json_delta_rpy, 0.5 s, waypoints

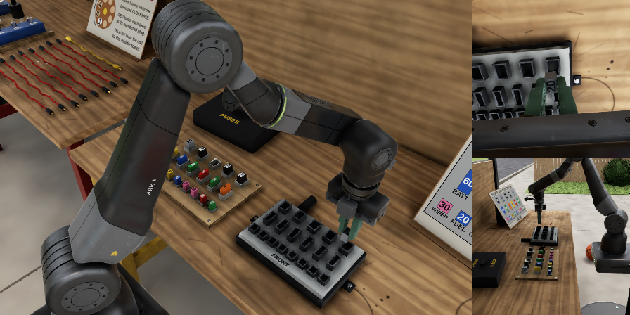R 524 -256 105, 0 0 -100, 0 -100 0, 15. Base. Camera -56 -493 795, 55 54 -64, 70 -72 -1

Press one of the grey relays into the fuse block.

{"arm": {"position": {"x": 4.8, "y": -2.3, "z": -10.4}, "rotation": {"roll": -0.1, "pitch": -0.4, "yaw": -0.5}, "grip": 0.00}, "base": {"forward": -0.1, "left": 0.2, "turn_left": 0.0}}
